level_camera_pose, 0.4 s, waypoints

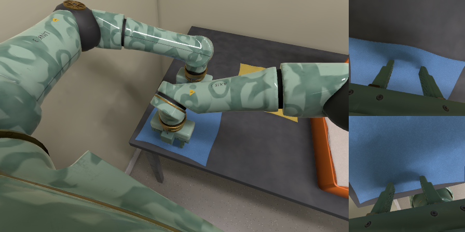R -4 486 216, 0 100 0, 93 0 -38, 52. L 64 487 389, 0 100 0, 92 0 -38, 52. Base. Head 29 57. Camera 513, 0 84 54, 100 0 0
R499622304500600500593500462052 L516622347500600500592500462052 B500500500 E500500

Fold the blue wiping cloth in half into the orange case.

R499625304500600500593500462052 L516625347500600500592500462052
